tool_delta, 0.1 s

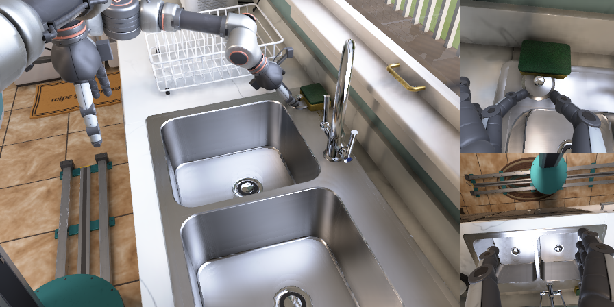R -273 439 618, 0 100 0, -24 0 97, 126, tips 0 -75 145, 23 74 147, 0 74 147, -23 74 147. L 135 709 1030, 59 79 15, 24 0 -97, 35, tips 0 30 145, 23 -102 129, 0 -23 147, -23 -99 132. Camera 1660, -4 67 74, 100 6 0

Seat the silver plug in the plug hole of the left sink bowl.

R500500500 L505501500500505500496t500496499i500500500m500499500r500496496
